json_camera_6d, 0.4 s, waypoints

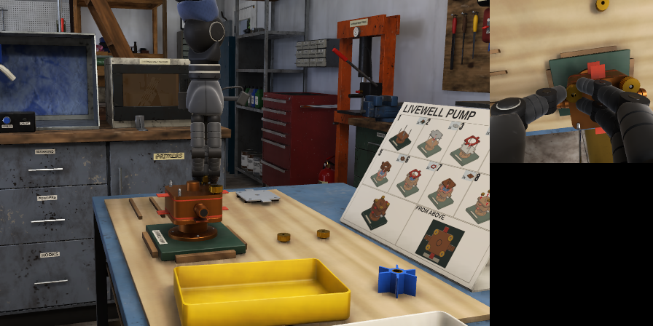R -77 17 1099, -1 99 16, 12 16 -98, 12, tips 0 -18 176, 15 16 177, -15 17 177. Base. Camera 331, 1 -99 -16
{"arm": {"position": [-0.077, 0.017, 1.099], "rotation": [0.993, -0.013, 0.118, 0.118, 0.161, -0.980], "gripper": 0.012, "thumb": [0.000, -0.018, 0.176], "index": [0.015, 0.016, 0.177], "middle": [-0.015, 0.017, 0.177]}, "base": [0.000, 0.000, 0.000]}

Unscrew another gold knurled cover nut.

{"arm": {"position": [-0.079, 0.016, 1.098], "rotation": [0.600, -0.126, 0.790, 0.800, 0.106, -0.591], "gripper": 0.000, "thumb": [0.000, -0.011, 0.173], "index": [0.015, 0.013, 0.176], "middle": [-0.015, 0.015, 0.176]}, "base": [0.000, 0.000, 0.000]}
